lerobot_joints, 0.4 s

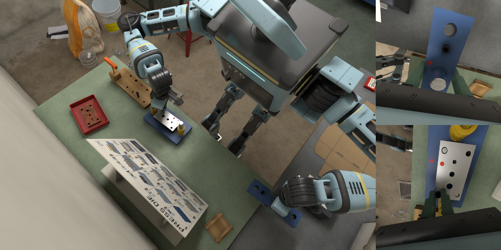R joints 95 48 -80 127 -102 94 139, 388 -189 71, -1 -1 -100, 89 46 -1, 12. L joints 128 84 -113 129 -95 81 -38, 360 387 85, 1 0 -100, 99 11 1, 56. Torso joints 425. Base. Camera 690 226 938, -34 -29 -89, -72 70 4
{"right_j1.pos": 95.4, "right_j2.pos": 48.4, "right_j3.pos": -79.7, "right_j4.pos": 126.8, "right_j5.pos": -102.5, "right_j6.pos": 94.4, "right_j7.pos": 139.4, "right_grip.pos": 11, "left_j1.pos": 128.0, "left_j2.pos": 84.1, "left_j3.pos": -112.9, "left_j4.pos": 129.1, "left_j5.pos": -95.4, "left_j6.pos": 81.2, "left_j7.pos": -38.4, "left_grip.pos": 51, "t1.pos": 425.0, "forward.pos": 0.0, "left.pos": 0.0, "turn_left.pos": 0.0}

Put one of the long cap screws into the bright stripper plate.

{"right_j1.pos": 95.0, "right_j2.pos": 48.8, "right_j3.pos": -79.1, "right_j4.pos": 127.0, "right_j5.pos": -102.6, "right_j6.pos": 94.5, "right_j7.pos": 162.6, "right_grip.pos": 8, "left_j1.pos": 129.0, "left_j2.pos": 84.2, "left_j3.pos": -112.0, "left_j4.pos": 129.6, "left_j5.pos": -94.4, "left_j6.pos": 82.5, "left_j7.pos": -38.1, "left_grip.pos": 42, "t1.pos": 424.7, "forward.pos": 0.1, "left.pos": 0.0, "turn_left.pos": 0.0}
